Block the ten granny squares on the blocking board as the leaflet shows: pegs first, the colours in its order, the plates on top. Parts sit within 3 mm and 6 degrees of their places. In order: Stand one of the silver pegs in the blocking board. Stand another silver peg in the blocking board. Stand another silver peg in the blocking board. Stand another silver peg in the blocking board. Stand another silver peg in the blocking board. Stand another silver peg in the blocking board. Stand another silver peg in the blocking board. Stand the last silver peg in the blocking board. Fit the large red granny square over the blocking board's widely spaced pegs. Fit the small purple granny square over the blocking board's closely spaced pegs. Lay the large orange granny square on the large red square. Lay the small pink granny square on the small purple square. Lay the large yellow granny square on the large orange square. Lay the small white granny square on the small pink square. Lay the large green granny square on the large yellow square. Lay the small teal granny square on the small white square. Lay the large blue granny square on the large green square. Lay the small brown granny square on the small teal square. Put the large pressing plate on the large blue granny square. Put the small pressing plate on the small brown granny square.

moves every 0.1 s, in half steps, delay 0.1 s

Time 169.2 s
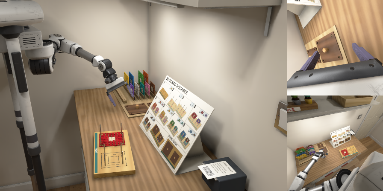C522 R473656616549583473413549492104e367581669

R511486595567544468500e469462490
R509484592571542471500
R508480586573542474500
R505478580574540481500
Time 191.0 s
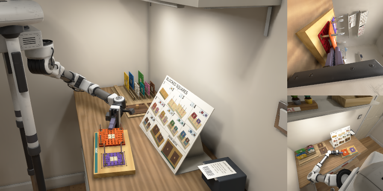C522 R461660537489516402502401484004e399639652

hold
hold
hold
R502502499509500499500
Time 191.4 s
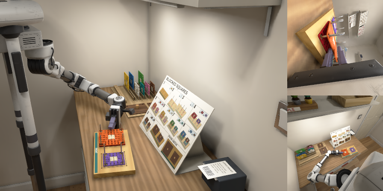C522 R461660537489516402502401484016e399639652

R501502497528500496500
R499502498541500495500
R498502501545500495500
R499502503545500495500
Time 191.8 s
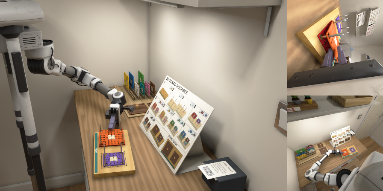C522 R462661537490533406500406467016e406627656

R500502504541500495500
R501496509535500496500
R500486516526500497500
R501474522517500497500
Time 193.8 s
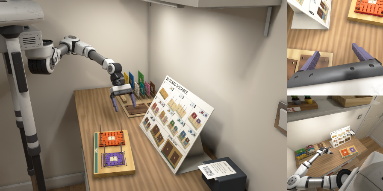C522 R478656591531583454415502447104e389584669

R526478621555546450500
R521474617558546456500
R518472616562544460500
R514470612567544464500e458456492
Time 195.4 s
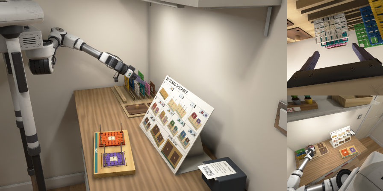C522 R499644666577559524471500596104e373573669

hold
hold
R500500500
R503500501
R514506504499500503500
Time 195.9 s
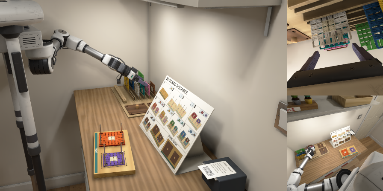C522 R502646666577559524471499596104e376576669

R527514507499502503500
R534520511
R531524510
R519516505
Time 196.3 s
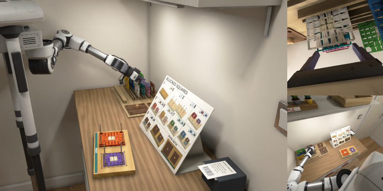C522 R507649668577560523471499596104e381576669

hold
hold
hold
R500500500500500500460
R500500500500500500460
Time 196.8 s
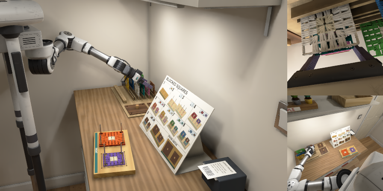C522 R509651669577560523471499596104e383578669

R500500500500500500460
hold
R500500500500500500460
R500500500500500500490
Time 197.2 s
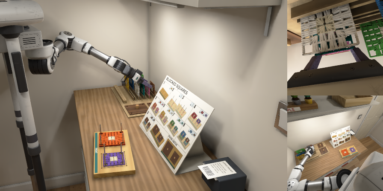C522 R509651669577560523471499596087e383578669

R500496500500500500490
R500472500500500500490
R501444495
R505422481
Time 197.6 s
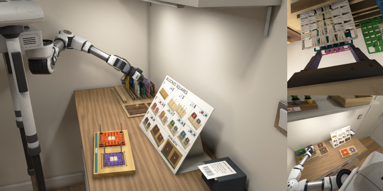C522 R509647669577560523471499596087e383576669

R509412460e506432483
R514420428499502503500e513452486
R516438399496504505500e522490494
R514460379493506508500e532496496
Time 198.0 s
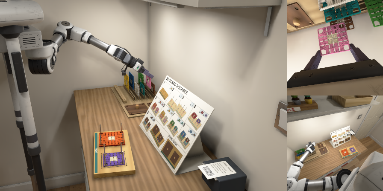C522 R511630657576561522472500596087e384563666

R506480370488510511500e540500493
R499494365486514515500e543506494
R492504366480514518500e546502492
R485510366473508518500
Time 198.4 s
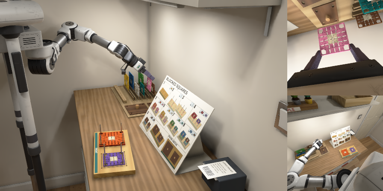C522 R512626629571569511479506598087e392564665

R478512365465500520500
R470516367456490523500
R466518368450482526500
R459520369446472531500
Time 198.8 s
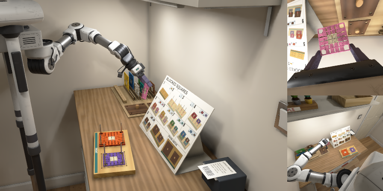C522 R507629600560580492473530592087e403565662

R456520371444466535500
R454522372444460539500
R451522374446454542500
R448522373451452547500
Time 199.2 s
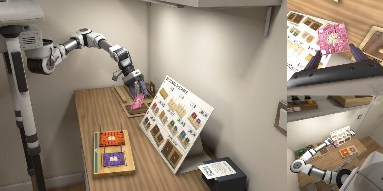C522 R497633572543586471440551562087e415572659

R447522376453452550500
R446522377457450550500
R446522377463452551500
R447522378469456550500
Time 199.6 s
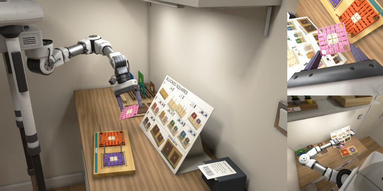C522 R486638545525586455408536518087e428581652

R449522379473460545500
R454524379480468537500
R456526380485478530500
R463528387491488517500
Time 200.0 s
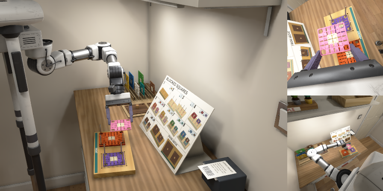C522 R475643518512582445401506488087e443588640

R471528401
R483526427
R491524452
R497514479
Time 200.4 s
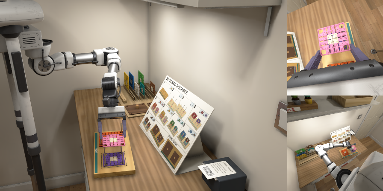C522 R470649499510582443401501484087e455592623

R499504494
hold
hold
R501500497
R500500493
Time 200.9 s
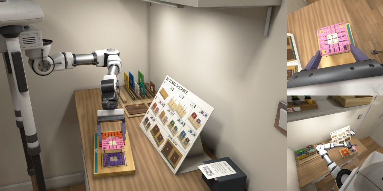C522 R469650497510581443401501484087e456593620

R500502493
R501506497
R500510500
R500512500
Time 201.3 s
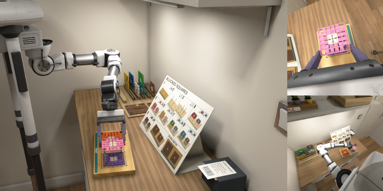C522 R469651496510581443401501484087e457594619

R500512500
R500512500
R500512500
R500512500
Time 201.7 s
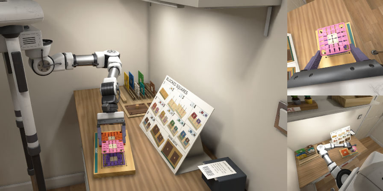C522 R469654496510581443401501485087e457595619

R500512500
R500512500
R500512500
R500510500
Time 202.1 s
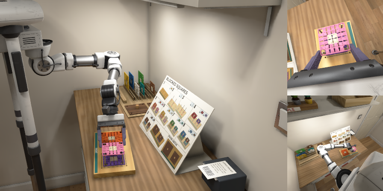C522 R469656496510581443401501485087e457597619

R500510500
R501512502
R501512502
R500512500
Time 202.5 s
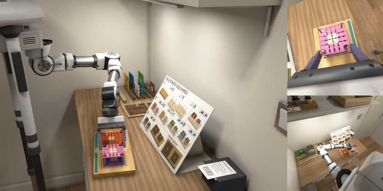C522 R469659496510581443401501485087e456598619

R500512500
R498510501
R498510501
R500512500
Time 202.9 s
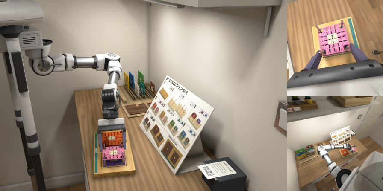C522 R469661496510581443401501485087e456600619

R500512500
R500508500
hold
hold
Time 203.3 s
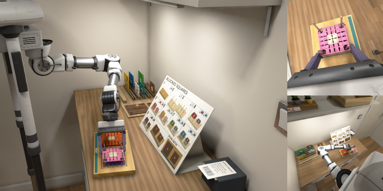C522 R469663496510581443401501485087e456601619

R500500500500500500510
R500500500500500500509
hold
hold
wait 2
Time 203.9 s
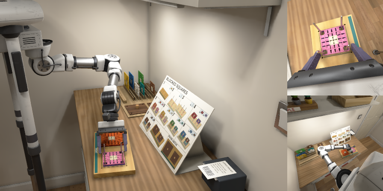C522 R469663496510581443401501485097e456601619

hold
R500492504
R497484511
R495472519
R496464525
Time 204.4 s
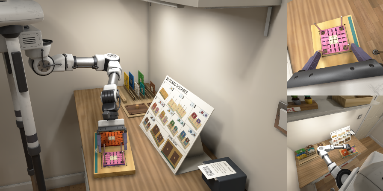C522 R469662498510581443401501485096e456600620

R498466524
R496474521
R497484511
hold
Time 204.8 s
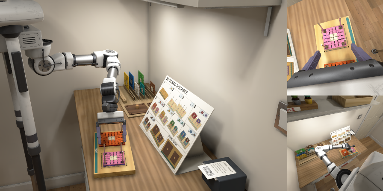C522 R468655502510581443401501484096e453596625

hold
R502476515502500499460
R502452536504500500460
R506444570508500502460
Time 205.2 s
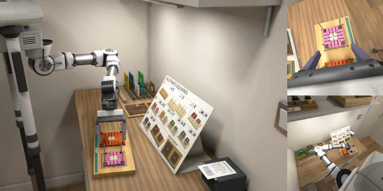C522 R468652504510582443401501484096e453594626

R509452601512498505500
R511464620515498505460
R511474627516498504460
R512482629517498506460
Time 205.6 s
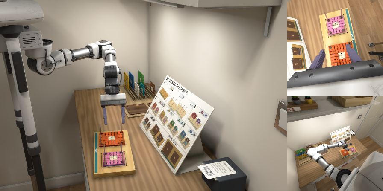C522 R470642524509586450401501483059e442584640

R511488632517498506462
R509490633517498506500
R509492633519498505500
R509494633519498505500
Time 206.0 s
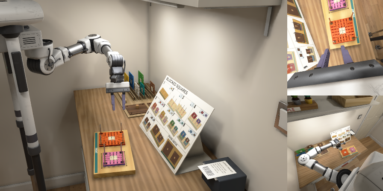C522 R472639552506592461402499482029e426579654

R507494632517498506500
R506494635517496506500
R506496635519496505500
R505498633519498505500
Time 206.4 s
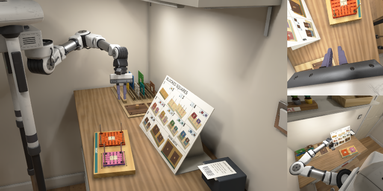C522 R473637581503596473402498479018e410575662

R503498634519498505500
R503496634519496505500
R503496634519496505500
R501498635519496505500
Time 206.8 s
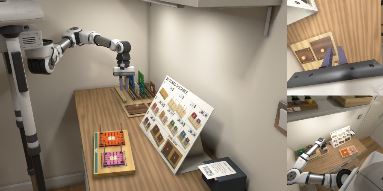C522 R474636609500599486403497477018e398571665

R500498633518496503500
R500498633518496503500
R499498634518498503500
R499500634519498505500
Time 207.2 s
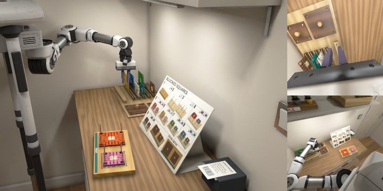C522 R474635638497600499404497474018e391568666

R496500634521496504500
R495502632520496502500
R493504633520496502500
R493506624518498503500
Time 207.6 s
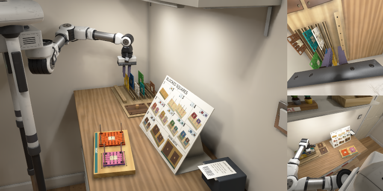C522 R473635667494599512404498471018e388567666

R494508610517498502500
R494512582513498502500
R495514556508500502500
R497510527504500500500
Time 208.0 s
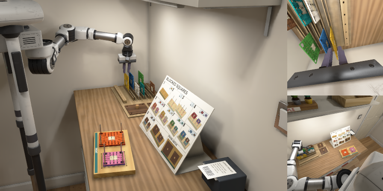C522 R471637690491597523405499469018e388568667

R501504509
R500500500502500499500
hold
R500502500
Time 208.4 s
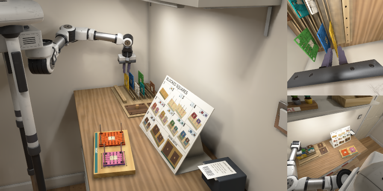C522 R471638694491596525405499469018e388568667

R501512502
R499522503
R500526504
R500522504
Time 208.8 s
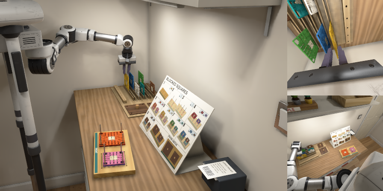C522 R471641694491596525405499469018e388569667

R499512503
hold
R500500500
hold
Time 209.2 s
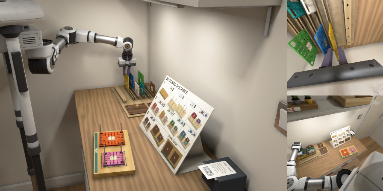C522 R470644695491596525405499469018e388571667

R500500500500500500482
hold
R500500500
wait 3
R500496500
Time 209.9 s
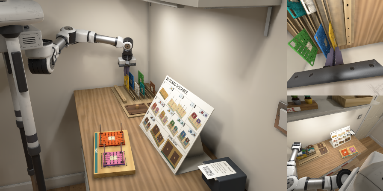C522 R470644695491596525405499469004e388571667

R500474500
R501448497
R501436486500498500500
R501442465499496498500
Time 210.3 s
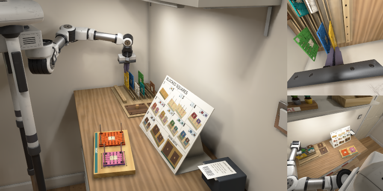C522 R471636694491596525405499469004e388568667

R500462428492488498500
R500484392483482498500
R501500368475476501500
R499510358467472503500
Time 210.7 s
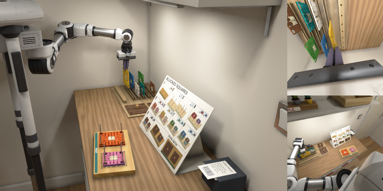C522 R471629676491598517408498460004e387563665

R500518355461470504500
R498518356457468506500
R497518354454466508500
R496516352451466512500
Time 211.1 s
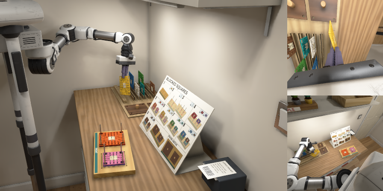C522 R471633645488598486420482443004e389567666

R494516353451466514500
R494514353450466517500
R492512353447466521500
R491512355448468525500
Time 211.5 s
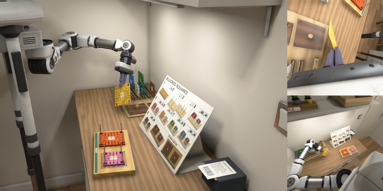C522 R469636614485585450440452436004e391578668

R491510355449470527500
R489510356449472527500
R488510359450474529500
R488512362452476530500
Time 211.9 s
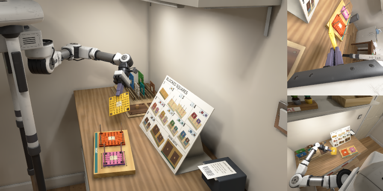C522 R467638583485557419465421450004e394595668

R486516363455480530500
R485518366458484531500
R484520375465488527500
R485524389472490523500
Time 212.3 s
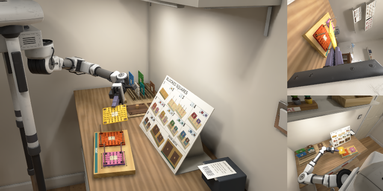C522 R464641554487526404490404475004e398616663

R489526416482494517500
R492526445492496509500
R496516472498498504500
hold
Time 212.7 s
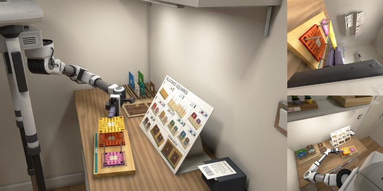C522 R461646538489514402501401486004e402628657

hold
R500502500
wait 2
R500502500
R499504498
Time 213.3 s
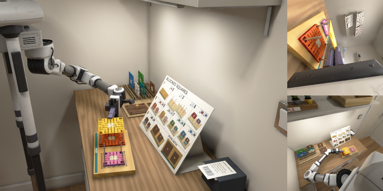C522 R461646538489514402501401486004e402629657

R497508499498498501500
R498510501
R500512500500500500500
R500512500
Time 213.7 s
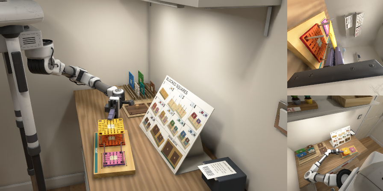C522 R461648538490513401502401487004e401630656

R500512500
R500510500
R500512500
R500512500
